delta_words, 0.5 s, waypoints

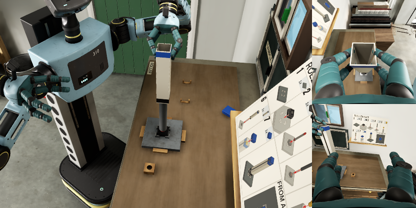R -278 549 564, 97 19 -14, -12 -12 -99, 112, tips 19 -66 131, 19 66 131, -19 66 131, -19 -66 131. L 20 560 782, -11 63 -77, -99 1 14, 39, tips 18 26 130, 19 -29 131, -19 -28 131, -19 26 130. Base. Camera 993, -1 71 70, 100 1 0

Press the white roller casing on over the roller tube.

R right 0 L down 124 away 1 tipaway 0 close 15t500469487i500550469m500550468r500452470 B500500500
